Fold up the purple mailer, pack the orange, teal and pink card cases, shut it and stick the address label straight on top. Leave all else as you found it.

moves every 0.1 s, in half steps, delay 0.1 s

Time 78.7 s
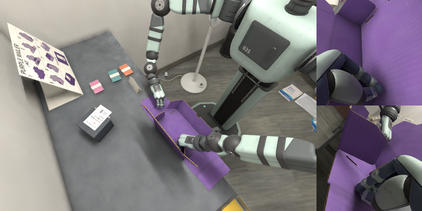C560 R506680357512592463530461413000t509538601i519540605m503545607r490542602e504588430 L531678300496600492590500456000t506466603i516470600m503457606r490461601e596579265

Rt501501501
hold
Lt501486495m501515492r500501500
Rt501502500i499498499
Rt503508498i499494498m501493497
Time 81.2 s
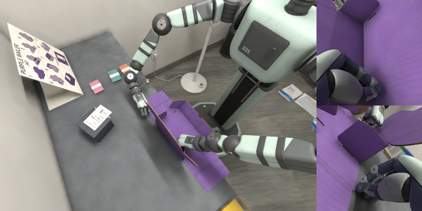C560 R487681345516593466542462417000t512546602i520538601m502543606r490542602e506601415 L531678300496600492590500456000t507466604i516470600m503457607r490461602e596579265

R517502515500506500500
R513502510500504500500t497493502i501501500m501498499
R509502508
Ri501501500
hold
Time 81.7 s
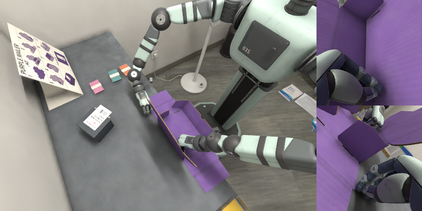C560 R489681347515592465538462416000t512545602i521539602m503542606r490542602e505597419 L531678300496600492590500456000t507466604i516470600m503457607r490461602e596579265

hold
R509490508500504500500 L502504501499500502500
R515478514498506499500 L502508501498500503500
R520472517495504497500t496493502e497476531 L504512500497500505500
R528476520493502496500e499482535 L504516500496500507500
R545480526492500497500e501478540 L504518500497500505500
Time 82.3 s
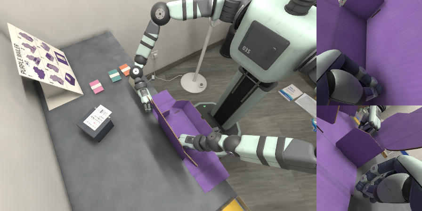C560 R492677350516591462535459416000t512544602i521539602m503542606r490542602e504592425 L531679300492599490590503456000t506467604i516470600m503458606r490461602e596580265

R564486533492496497500i501501501 L504520500498500503500
R580490538492494495500 Lt508482493i500498501m501508497r500501499
R586492540492492495500
R576494529492492497500
R561496515494494499500
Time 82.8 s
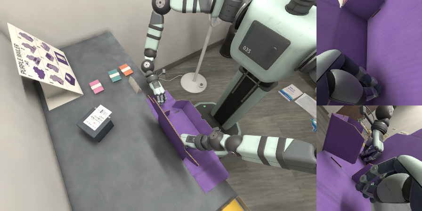C560 R512673359520588456537452420000t512544602i521539602m503542606r490542602e505587434 L530679300489599488590505456000t507467604i516470600m503458606r490461601e596581265

R546502498498494499500
R536506480503494499500
R531508465504494500500
R528506459504496500500
R521500452505498503500
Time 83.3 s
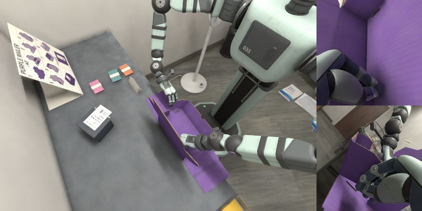C560 R523674355522588458541452422000t512544602i521539602m503542606r490542602e504587429 L530679300489599488590505456000t507467604i516470600m504458606r490461601e596581265

R515494450505498503500
R516494451507500504500
R521496454508500505500
R527502460511500505500
R532506468513500506500e501492465
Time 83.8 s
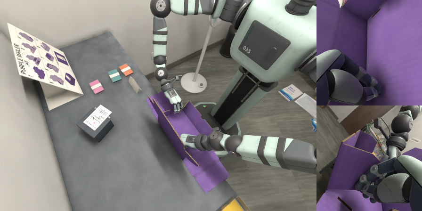C560 R527674344520591463543458420000t512544602i521539602m503542606r490542602e503585420 L530679300489599488590505456000t507467604i516470600m504458606r490461601e596581265

R538510477515500507500
R539512487514500508500
R529510495510500506500
R517506499
hold
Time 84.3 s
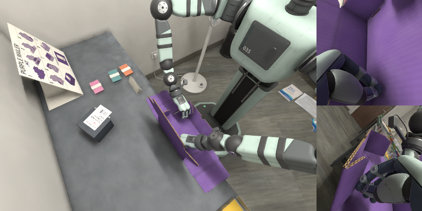C560 R536676339514595473545470416000t512544602i521539602m503542606r490542602e504583411 L530679300489599488590505456000t507467604i516470600m504458606r490461601e596581265

R498500503498500499500
R475492513493500496500
R455486524488500493500
R449486537482500491500m500499500
R456492548482500491500
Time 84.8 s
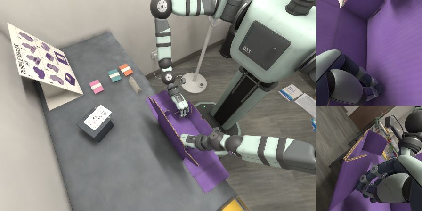C560 R531674342517593468544464418000t512544602i521539602m503542606r490542602e503584418 L530679300489599488590505456000t507467604i516470600m504458606r490461601e596581265

R471502557485500493500
R484508560488500493500t496493502
R478504555492502495500i501502500
R466496543495504497500
R462492531497504498500
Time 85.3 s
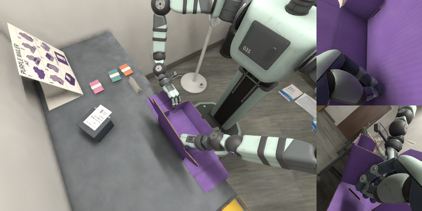C560 R524675356522588458541452422000t512544603i521539602m503541606r490542602e504587430 L530679300489599488590505456000t507467604i516470600m504458606r490461601e596581265

R467492522497504498500t496494502
R480494513
hold
Ri500500501
Rt496490503i500502501m500501500
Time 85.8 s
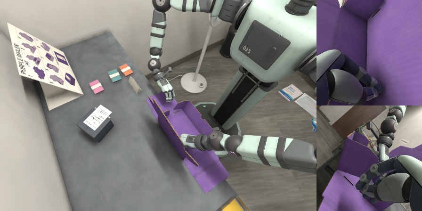C560 R518673361522586455538450422000t512544603i522540602m503541606r490542602e505587435 L530679300489599488590505456000t507467604i516470600m504458606r490461601e596581265

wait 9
Rm499501500
R495500504500504500500t497489502m499503501r499502501
R483500520498508499500t497475504i502516504m498518504r498517504
R471498536497514498500t496460501i501535503m498537503r499537503
R460498548497518498500t499454497i500541500m499541500r499539501
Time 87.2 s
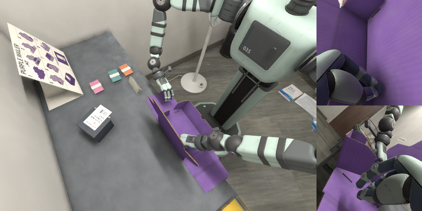C560 R515673363521586453535449421008t509529606i523548605m501550608r488550605e506587437 L530679300489599488590505456000t507467604i516470600m504458606r490461601e596581265

R457498553494520499500t501466495i498534497m501529498r501528498
R457498553494520499500t503480496i497517498m503518496r502514497
R465500549494520499500i497506499r501509497e523516550
R475502541492518497500i497502500
R496508537488516497500i498502499
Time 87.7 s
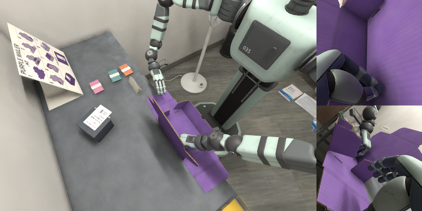C560 R504672378513582445518443420081t511489603i520587604m503590606r489589603e512590452 L530679300489599488590505456000t507467604i516470600m504458606r490461601e596581265

R527520540482516498500i499502500
R554530550479516499500t501500501
R574538555478516498500
R581542555476514497500i499500501
R572546547478512498500e540586511
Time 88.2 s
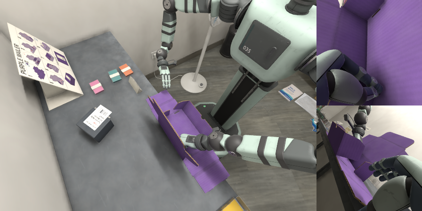C560 R518680391505570429506429430081t512489603i519589604m503590606r489590602e519605460 L530679300489599488590505456000t507467604i516470600m504458606r490461601e596581265

R558550536484510499500t501501500e547586508
R532554520491508499500e544576501
R510558506497506498500e540568492
R498564499501506498500e542568486
R492562497e546564484
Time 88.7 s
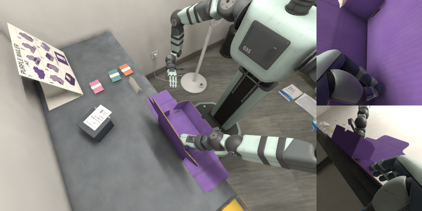C560 R526693395501564423501423436081t513490603i518589604m503590606r489590602e529622460 L530679300489599488590505456000t507467604i516470600m504458606r490461601e596581265

R487546494e536548484
R483526489e520530487
R471512482e505514489
R464506478500498500500e500508488
R466502479500496500500e497506489
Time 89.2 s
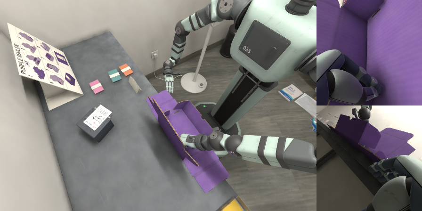C560 R520701392501564423500423436081t513490603i518589604m503590606r489590602e536634455 L530679300489599488590505456000t507467604i516470600m504458606r490461601e596581265

R473500483500496500500e498502492
Re499500494
hold
hold
R498500499
hold
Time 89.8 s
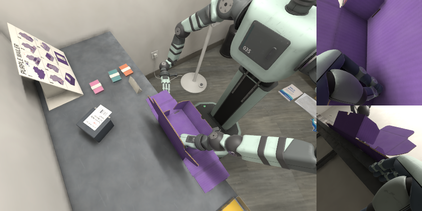C560 R516701390502564423502423436081t513490603i518589604m503590606r489590602e536634454 L530679300489599488590505456000t507467604i516470600m504458606r490461601e596581265

R499496497
R498484496503496499500
R495470497504494500500
R493460496504492500500
R494454494504490500500
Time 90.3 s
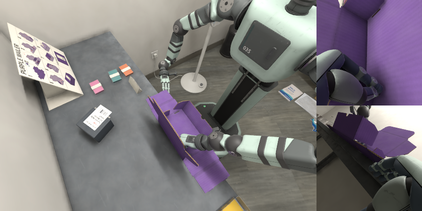C560 R515698389504565424503424435081t513490603i518589604m503590606r489590602e532629456 L530679300489599488590505456000t507467604i516470600m504458606r490461601e596581265

R494452494505490503500m500499499
R496452495507490504500
R500452493507490507500
R502452489509490508500
R502450485512492507500m501502500
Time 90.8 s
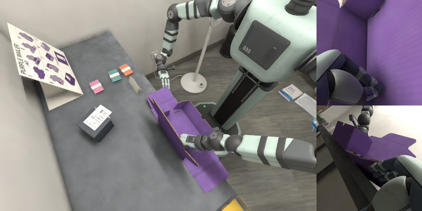C560 R514685388508570429513429431081t513490603i518589604m503588605r489590602e522608462 L530679300489599488590505456000t507467604i516470600m504458606r490461601e596581265

R503448480511494505500
R504452479510494504500
R504462482509494501500
R502478489
hold
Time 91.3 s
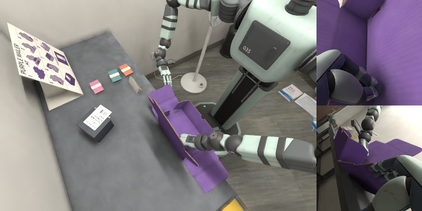C560 R515673384509577436519436426081t513490603i518589604m504589605r489590602e522596466 L530679300489599488590505456000t507467604i516470600m504458606r490461601e596581265

hold
Rm499502499
hold
hold
hold
hold
Rm500501500
hold
hold
hold
Rm500501500
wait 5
Rm500500501
hold
hold
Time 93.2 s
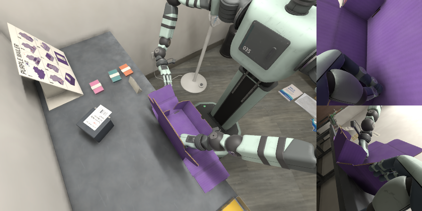C560 R515673384509577436519436426081t513490603i518589604m503590605r489590602e522596466 L530679300489599488590505456000t507467604i516470600m504458606r490461601e596581265

hold
Rm500500499
hold
hold
hold
Rm500502499
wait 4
R506482487506500494500
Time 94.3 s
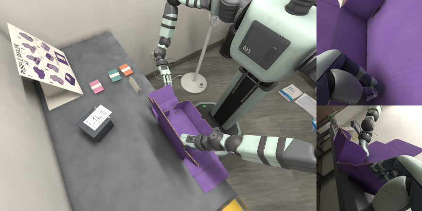C560 R515673384509577436519436426081t513490603i518589604m503589605r489590602e522596466 L530679300489599488590505456000t507467604i516470600m504458606r490461601e596581265

R511466474510500487500m500502500e511482516
R518456467512502484500e513480517
R521456463512502484500
R525458457510504485500m500501500
R528464451505508484500
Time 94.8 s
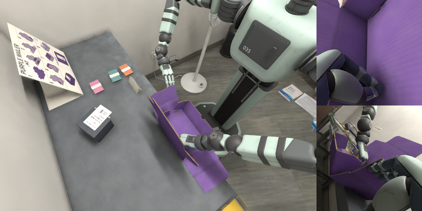C560 R519664377518580443510441420081t513490603i518588605m503591605r489590602e524592469 L530679300489599488590505456000t507467604i516470600m504458606r490461601e596581265

R532472449501512484500m500499500
R533476447498514485500i500502499
R534484448495518485500i500503499
R537492452493520484500
R536498457492524486500
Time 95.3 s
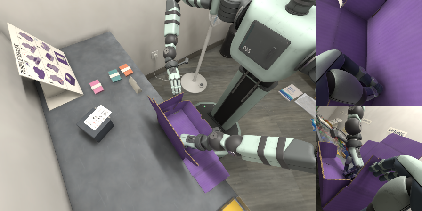C560 R528658363521577440491440420081t513490603i518589604m503590605r489590602e521592466 L530679300489599488590505456000t507467604i516470600m504458606r490461601e596581265

R534500460491526485500
R533504466491528485500
R531504472490530486500
R531506477489534488500
R531508477487536490500e512586462
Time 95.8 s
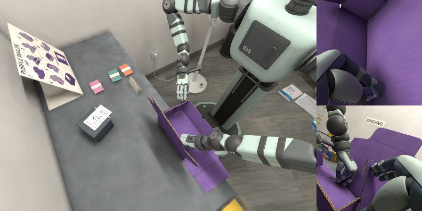C560 R536658354514569429463437432081t513490603i517590604m503590605r489590602e517603458 L530679300489599488590505456000t507467604i516470600m504458606r490461601e596581265

R531510477483538497500i501500500
R525512478483538501500
R514512481489526503500
R501508484497510501500i502498500e517532485
R485502483503500499500i502497501e497496501
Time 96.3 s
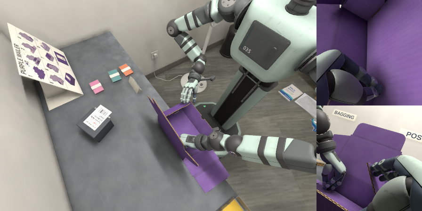C560 R542660349494560420444432453081t513490603i517591603m503590605r489590602e523626446 L530679300489599488590505456000t507467604i516470600m504458606r490461601e596581265

R474500481508494495500
R471500479509490494500
R474500481507490493500
R477500481507490493500i500498500
R477502483509490494500i499497500
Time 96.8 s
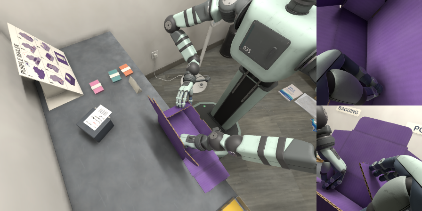C560 R535660344503564423444438446081t513489603i519589604m503590605r489590602e518619446 L530679300489599488590505456000t507467604i516470600m504458606r490461601e596581265

R482504484510490492500i499496501
R487504487509488489500t499501500i499495501
R491506488511484486500t498501500i499493502
R493508489513482482500i499493502
R493508489515484479500i499494502m500499501
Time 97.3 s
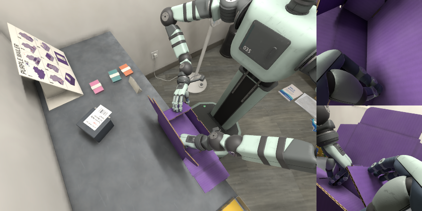C560 R532661341518569430445448435081t514489603i518583605m503590605r489590602e514611446 L530679300489599488590505456000t507467604i516470600m504458606r490461601e596581265

R495508490517486480500t498502500i499495501 L504518500
R495510490518488483500i500501500 L503512499503500495500
R497510489519492484500t498503501i500508499 L501506498505500492500
R499510490521494485500t498503501i501510498 L498502499506500490500
R500510493520494487500t499504501 L497498498505500492500
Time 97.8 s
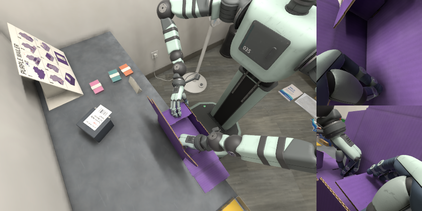C560 R531664339537575446444471422081t512490603i517586605m503589606r490591602e509601443 L530679300493599490590502456000t507466604i516470601m503457607r490461601e596580265

R500512496519494488500t499505501i500504499 L498498499i500499500m501510495
R500512496521494489500t499503500m500500499
R502512497521496492500t499502500 L499500502
R502514497520498494500r499498501 L501502503
R501516498522500495500e492490471 L502506504499500502500
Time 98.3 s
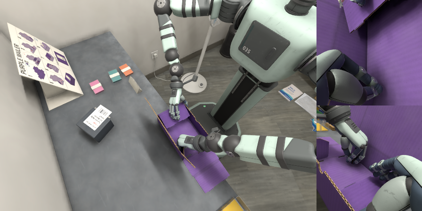C560 R531666338544580460445489417081t513493603i518590604m503589605r490591602e507595438 L530678299495599491590501456000t508466604i516471600m507456608r490461601e595579266

R501514498524502499500 L505512503498500503500i500497502m497512494
R500514500526506500500 L507518504497500505500
R500514500526508500500r498497501 L508522503497500505500
R500514500523508500500
R500512500522508502500r498496501 Lm503508496
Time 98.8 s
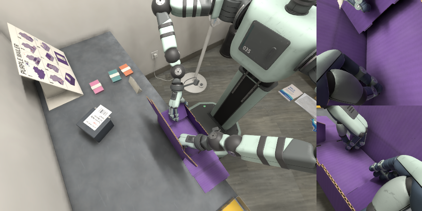C560 R530669339543587477441508420081t513492603i517590604m503589605r490591602e504589428 L530679300489599488590505456000t507466603i516469601m501458606r490461601e596581265

R500512500521508501500
R500510500518506502500
R500508500
Rt499503501
Rr498497501
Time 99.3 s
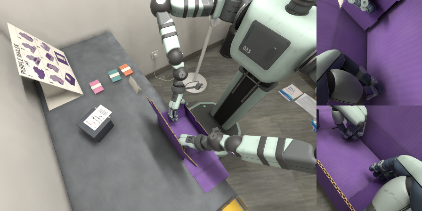C560 R530670339541590485437516424081t513491603i517590604m503589605r490590602e503586422 L530679300489599488590505457000t508465603i516469601m503457606r490461601e596581265

hold
hold
Rt499504500r498497501
hold
hold
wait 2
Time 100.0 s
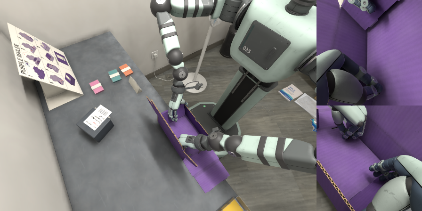C560 R530670339541590485437516424081t513493602i517590604m503589605r489590602e503586421 L530679300489599488590505457000t508465603i516469601m503457606r490461601e596581265

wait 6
Rt498501500
hold
R508506505497500505500
R516510512492498509500t498502501
R522514518487494513500r499498501
R523514519486490515500t499500501
R516512519489484517500t501497500
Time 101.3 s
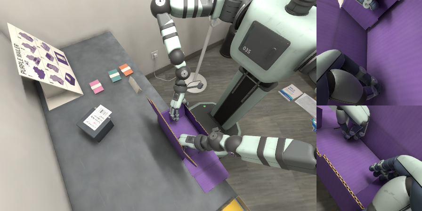C560 R532672341534592480438506421081t511494603i517590604m503589605r489590602e504590426 L530679300489599488590505456000t508465603i516469601m504457606r490461601e596581265

R507510519495476516500t501496500
R500508519498462515500
R491508518499450516500e502490520
R488506516502450515500r499496501e500488514
R489504514504458512500
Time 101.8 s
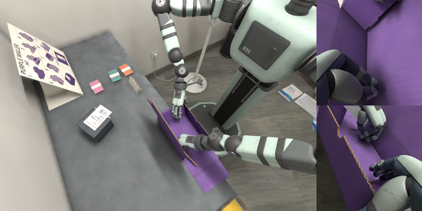C560 R532673345526595484462495408081t512490603i517590604m503589605r489591602e505590431 L530679300489599488590505456000t508465603i516469601m504457606r490461601e596581265

R493502507503474507500
R498502503501490503500
hold
Rr500496501
R502502501500500500500t500506501i500499500m500498500r500497501
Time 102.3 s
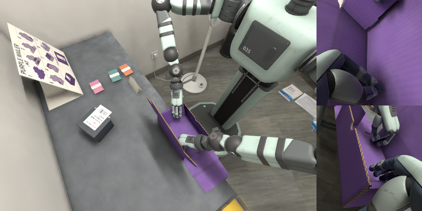C560 R530674347522597491483495402081t512490603i517590604m503589605r489590602e505588432 L530679300489599488590505457000t508465603i516469601m504457606r490461601e596581265

R496502500501488503500t500509501i500496501m500494500r501499500
R485502498499474509500t500509501i500495501
R478502498499462513500t500507501i500493501m500494501
R474504496498454515500t500506500i500493500m500494500r499500500
R474504493498454515500t500505500i500495500m500499500
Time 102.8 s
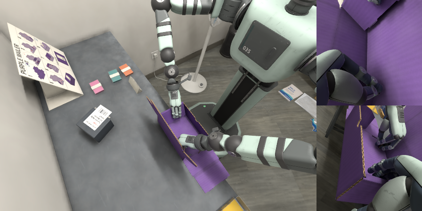C560 R526675347516599495510493401069t512500605i517581605m504583605r490590602e504585428 L530679300489599488590505457000t508465603i516469601m504457606r490461601e596581265

R476502492498460515500t500504500i500495500
R479500492496462514500t500505500i500494500
R480500490494464513500t500507500i500499500
R480500490495470511500
R486500492497476508500t500505500
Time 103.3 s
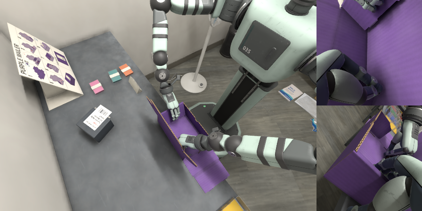C560 R520675345506600494542492409060t512508605i518578605m504583605r489590602e503583423 L530679300489599488590505457000t508465603i516469601m504457606r490461601e596581265

R494500494499486506500t500504500
R500500496502496504500t500504500
R503500495503500502500t500504500
R504498493503500502500
R504498493505500503500t500503500
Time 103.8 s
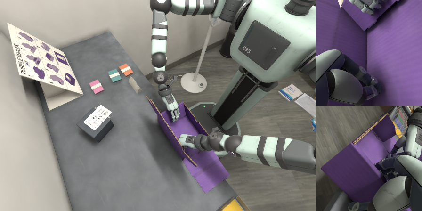C560 R519675343502600496550495413055t513514605i518580605m504583605r489590602e503581418 L530679300489599488590505457000t508465603i516469601m504457606r490461601e596581265

R504500493505500503500e501504487
R504502493505500503500t500502500 L506516501
R503502495507500504500t500502500 L506514501503500495500
R503502495508500505500 L503506499504500493500
R504506498510502506500t500502500 L501500498505500492500
